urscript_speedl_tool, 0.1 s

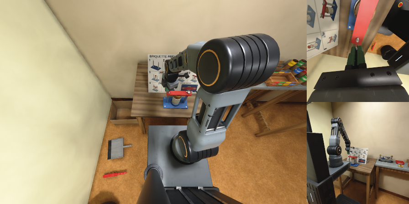R 95 568 400, 0 100 0, 43 0 -90, 3. Base. Head 0 62. Camera 1593, 0 88 47, 100 0 0

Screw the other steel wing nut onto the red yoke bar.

speedl(in_tool([0.037, 0.002, 0.021, 0.00, 0.00, 0.00]), a=5)
rq_move(255)
set_base([0.000, 0.000, 0.00])
set_head([0.00, 0.00])
